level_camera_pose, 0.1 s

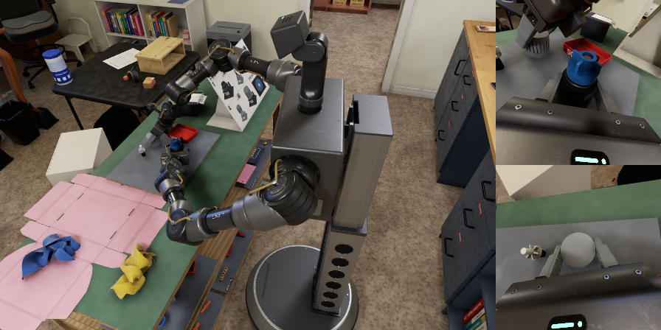R -473 916 1162, -63 76 14, 21 0 98, 56. L -349 929 1075, -13 33 93, 99 0 13, 58. Base. Camera 968, -3 69 72, 100 4 0
R382729541437576514521500598056 L413732519487533593599500513058 B500500500

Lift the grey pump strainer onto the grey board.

R382730540437576514521500598046 L413733519488534593599500513046
